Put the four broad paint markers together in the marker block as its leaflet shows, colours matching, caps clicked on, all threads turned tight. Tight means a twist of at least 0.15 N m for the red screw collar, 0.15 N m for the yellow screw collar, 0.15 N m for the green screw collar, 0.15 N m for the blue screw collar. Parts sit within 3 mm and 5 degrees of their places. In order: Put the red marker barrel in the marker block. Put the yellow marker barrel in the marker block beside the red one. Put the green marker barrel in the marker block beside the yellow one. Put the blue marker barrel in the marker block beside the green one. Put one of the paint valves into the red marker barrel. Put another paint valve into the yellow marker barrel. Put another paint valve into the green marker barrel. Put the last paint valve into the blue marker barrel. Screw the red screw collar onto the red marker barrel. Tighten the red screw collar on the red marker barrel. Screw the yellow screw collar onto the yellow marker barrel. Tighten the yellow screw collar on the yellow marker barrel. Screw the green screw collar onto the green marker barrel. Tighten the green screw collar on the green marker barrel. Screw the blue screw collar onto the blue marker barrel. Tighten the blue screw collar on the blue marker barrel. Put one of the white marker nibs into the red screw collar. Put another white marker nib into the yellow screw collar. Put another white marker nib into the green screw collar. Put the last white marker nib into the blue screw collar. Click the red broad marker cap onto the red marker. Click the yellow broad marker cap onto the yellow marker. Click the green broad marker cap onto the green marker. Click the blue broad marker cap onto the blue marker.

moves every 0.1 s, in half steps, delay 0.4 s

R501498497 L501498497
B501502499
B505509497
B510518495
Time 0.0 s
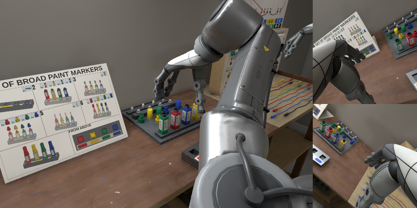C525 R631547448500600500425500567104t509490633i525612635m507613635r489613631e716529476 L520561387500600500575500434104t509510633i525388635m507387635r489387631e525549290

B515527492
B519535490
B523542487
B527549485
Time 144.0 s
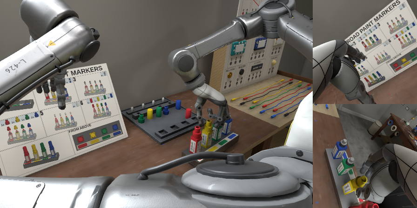C525 R548597421499600499598501520034t514526634i526575635m507576636r489543571e594512442 L438561388500600500562500421104t509510633i525388635m507387635r489387631e426548292

R502498499503390501500
R502496499503390501500
R502496499503390501500e573472498
R502498499501390502500
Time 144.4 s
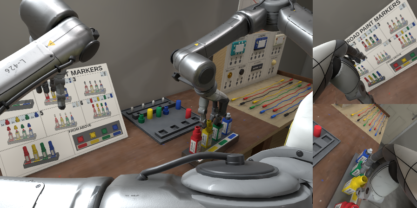C525 R548597421500600499555501584034t514526634i526575635m507576636r489543571e595506441 L438561388500600500562500421104t509510633i525388635m507387635r489387631e426548292

R503498497501390502500
R504496499501390502500e630494488
R504498499501402502500
R502506499499426504500
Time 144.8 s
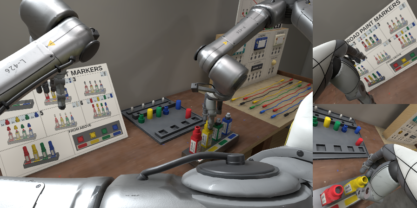C525 R548597421501600499479501598034t514526634i526575635m507576636r489543571e609501440 L438561388500600500562500421104t509510633i525388635m507387635r489387631e426549292

R502514499499448504500
R499516498499460503500
R499512498499468503500t500502500i500497500m500497500
R501506497t501504500i500495500m500495500
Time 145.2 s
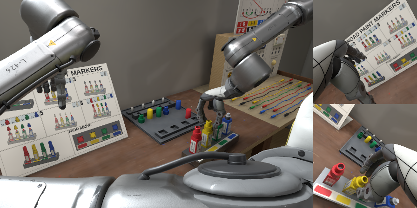C525 R549598421501600500426500567034t514526634i526575635m507576636r489543571e632501438 L439561388500600500562500421104t509510633i525388635m507387635r489387631e426549292

Rt501504500m500495500
R501500497500504500500t501504500i500495500m500494500
R501500497500506500500t501503500i500495500m500494500
Rt501503500i500495500m500499500
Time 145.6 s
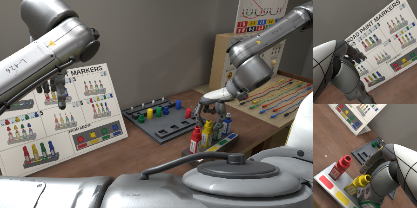C525 R548601421500600500415500553030t515527634i526573635m507574636r489543571e638503437 L438561388500600500562500421104t509510633i525388635m507387635r489387631e426549292

R501498497500504500500i500499500m500498499e492494501
R502498499500504500500t501515496i499494498m499493497r500501498
R501500497500520500500t503526491i498489495m499487494r500500497
R501500497500562500500t502521493i498490496m499489495r500500497
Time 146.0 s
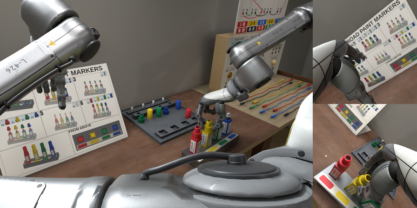C525 R548601421500600500417500555023t515529634i526568636m507569636r489543571e637503438 L438561388500600500562500421104t509510633i525388635m507387635r489387631e426549292

R499500498500598500500t502523492i498489496m500487495r500500497e384508524
R497498499500612500500t502525491i497487496m500486495r500500497
R499498498501616497500t503528490i497485496m500485494r500500497
R501498497501616497500t503529489i497485495m499484493r500500497e372524507
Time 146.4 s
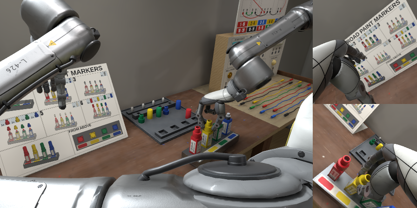C525 R549601421500600499436500577020t516532634i526567635m506568635r490543568e632503439 L439561388500600500562500421104t509510633i525388635m507387635r489387631e426549292

R501500497501616497500t503530489r500501497
R501500497501614497500t503530488r500501497
R501500497499616498500t503530489r500501497e437534499
R501498497499616498500t503530489e452512494
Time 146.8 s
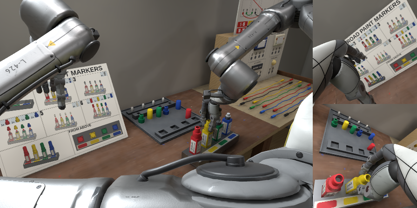C525 R548601422499600499513501599019t516532634i525567635m507568635r490544565e606506442 L438561388500600500562500421104t509510633i525388635m507387635r489387631e426549292

R501498497499616498500t503530489r500501498e470512497
R501498497499614498500t503530488
R502500499498614501500t502530488r499502499e512530511
R503500501498616501500t502530489m499485494
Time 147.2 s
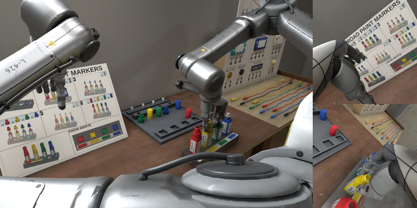C525 R548601421499600500582500557019t516532634i525567635m507568635r489545561e593511442 L438561388500600500562500421104t509510633i525388635m507387635r489387631e426548292

R503500501498616501500t502530489
R502498499498616501500t502530489
R502498499499616503500t502530488
R502500499499616503500t502530488
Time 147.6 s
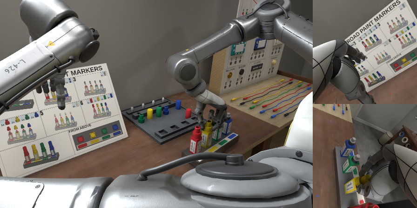C525 R548601421500600500598500479019t516532634i525567635m506568635r489547560e594516444 L438561388500600500562500421104t509510633i525388635m507387635r489387631e426548292

R502500499499616503500t502529488
R502498499499616503500t502529489
R502498499499600503500t501529489m500485493
R500498500499558503500t501530489i498488496
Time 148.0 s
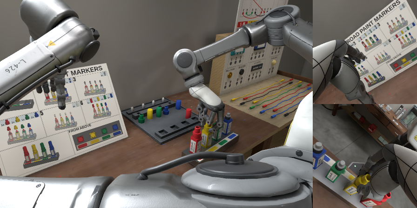C525 R548601421500600501551500414019t516532634i526567635m506567636r488547560e608521446 L438561388500600500562500421104t509510633i525388635m507387635r489387631e426548292

Rt501529489i499492497m500482492
Rt501529489i499493498
Rt501529488
Rt500518494i499496498m499488495
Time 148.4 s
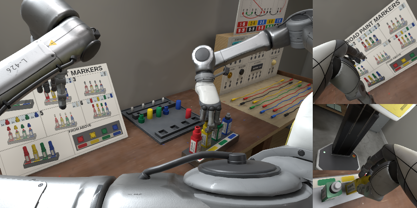C525 R549601421500600500499500400016t516533634i525562634m506570636r488547560e624522446 L439561388500600500562500421104t509510633i525388635m507387635r489387631e426549292

R499496498t500503499i500499499m500498499
Rt500499500i500500499m499500500
R499496496500500500500i500501500m500501500
R499498496500498500500t500499500
R499498498500496500500i499501500m500501500
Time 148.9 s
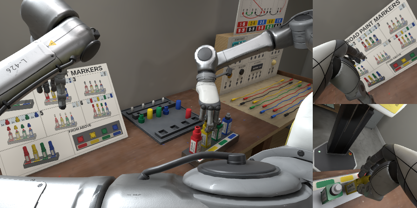C525 R549601421500600500498500400017t516533634i526562634m507570636r488547560e625523446 L439561388500600500562500421104t509510633i525388635m507387635r489387631e426549292

R501498497500496500500t500497499i500504500m500504499
R501498497500496500500t499494500i500511501m500505500r500498504
R501490497502496499500i500513501m500504499r500499505
R501470497t500498501i499509501r500499506
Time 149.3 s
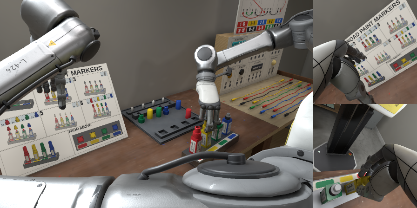C525 R548601421500600500500500400022t515530634i526564634m507572636r488547560e625523446 L439561388500600500562500421104t509510633i525388635m507387635r489387631e426548292

R498450501500490500500t500501500i499501500m500498499r501498508
R488442508500470500500t501507499i499496500m500496499r501498506
R478452517500448500500t500503500i500499500m500498500
R468468525500428500500t500501500i500501500e404488501
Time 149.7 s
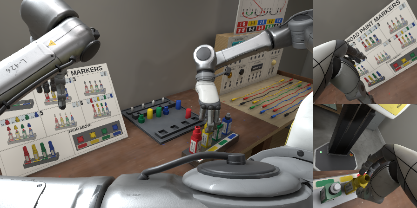C525 R548599421500600500502500400035t514525634i526575635m507576636r489545564e624521446 L438561388500600500562500421104t509510633i525388635m507387635r489387631e426548292

R461482529502418499500t500506499i500498500m500497500r500500499
R459488528502412499500t500499500i500499500m500499500r500500501
R461494529501412497500t500503500m500498500r499500500
R461498529504412499500t499497501m500502501r500500501e399486480
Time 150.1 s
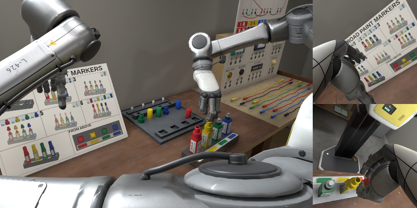C525 R545589425499600499535500406029t515529634i525575635m507574635r489543571e614518446 L439561388500600500562500421104t509510633i525388635m507387635r489387631e426549292

R459500530504412499500m500501500e404458468
R459500530504410499500m500501500e411442459
R462502531504410499500e421444456
R462504531503412501500e440462464
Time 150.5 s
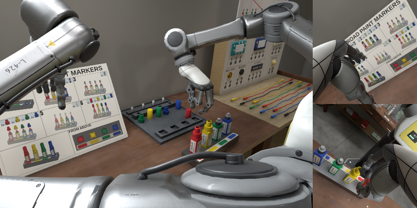C525 R536587431499600499583500444026t515530634i525573635m507572635r489543571e594516443 L438561388500600500562500421104t509510633i525388635m507387635r489387631e426548292

R462504533503412501500e459478475
R463506535503412501500e471486482
R462506533503412501500
R464508530503410501500
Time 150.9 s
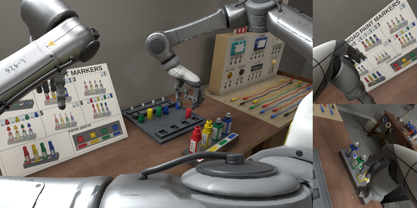C525 R528588437500600499600500496028t515529634i525574635m507573635r489543571e579506436 L438561388500600500562500421104t509510633i525388635m507387635r489387631e426549292

R462508531503410501500
R464508532503410501500
R464510532503412501500
R464512532503412501500
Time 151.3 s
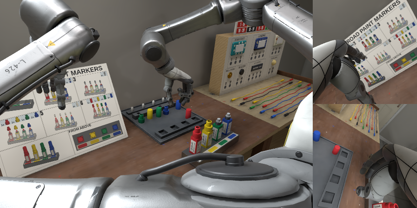C525 R520589444500600499583501555028t515529634i525574635m507573635r489543571e576502433 L438561388500600500562500421104t509510633i525388635m507387635r489387631e426549292

R460514534503416501500
R453516538501428502500
R444522547501446504500
R432534557501472504500
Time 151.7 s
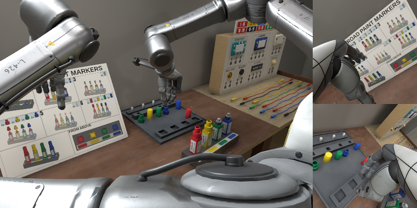C525 R512592451501600499534500594028t515529634i525574635m507573635r489543571e581501434 L438561388500600500562500421104t509510633i525388635m507387635r489387631e426549292

R429542560
R437546554
R454546540
R475544521
